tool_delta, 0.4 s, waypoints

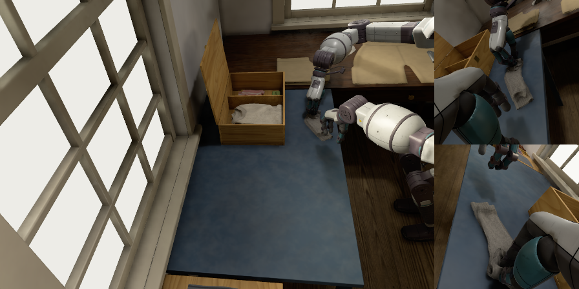R 369 1124 1428, 1 100 0, -57 0 -82, 0, tips 19 46 154, 26 65 155, 6 63 154. L 388 1047 1150, 0 100 0, 35 0 -94, 50, tips 21 -23 153, 30 -94 154, 5 -93 154. Base. Camera 1156, -8 67 74, 99 11 0

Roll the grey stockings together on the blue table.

R501507474516500492500t505530488i503479491m501493496 L500500500500500500501t500500500i500500500 B500500500
